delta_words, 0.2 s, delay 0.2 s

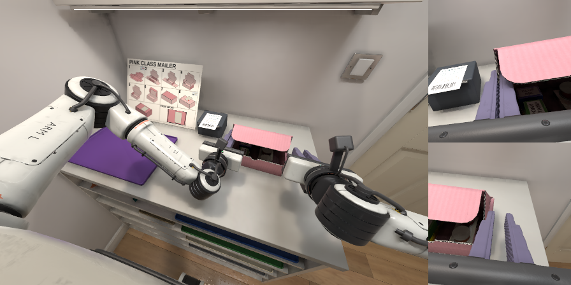R 265 323 298, 30 44 84, 94 3 -35, 18. L 71 347 421, 36 15 92, 93 1 -37, 2. Base. Head 17 43. Camera 451, 0 68 73, 100 0 0

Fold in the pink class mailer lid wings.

R right 9 up 26 away 27 tipnear 14 ccw 1 tipleft 9 L down 1 away 1 tipaway 0 close 2 B500500500 E500500
